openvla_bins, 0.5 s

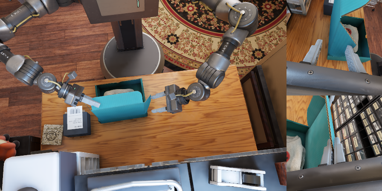R -191 35 923, 89 39 24, 7 38 -92, 2. L 48 38 974, -80 24 55, -6 -94 33, 53. Base. Camera 1160, -3 -29 -96

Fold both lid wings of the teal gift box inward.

128 128 128 128 128 128 9 116 122 130 121 130 131 122 128 128 128
